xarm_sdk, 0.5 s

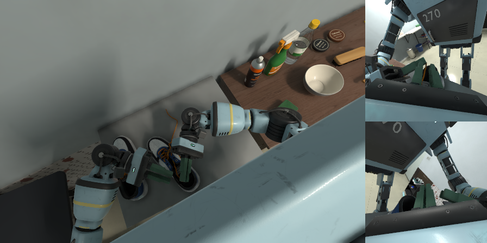R 355 2 156, -73 68 6, 50 47 72, 2. L 388 43 170, -80 -55 -22, -37 76 -54, 16. Base. Camera 307 -37 744, 33 -11 -94, -59 -80 -11
right.set_servo_cartesian([355.0, 2.4, 156.4, 85.4, -43.5, -129.9])
right.set_gripper_position(19)
left.set_servo_cartesian([387.6, 42.9, 170.4, -112.5, -54.3, 143.3])
left.set_gripper_position(124)
base.move(0.0, 0.0, 0.0)

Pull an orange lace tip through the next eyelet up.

right.set_servo_cartesian([355.0, 2.3, 156.4, 85.4, -43.5, -129.9])
right.set_gripper_position(0)
left.set_servo_cartesian([396.2, 25.8, 135.5, -114.2, -51.7, 143.6])
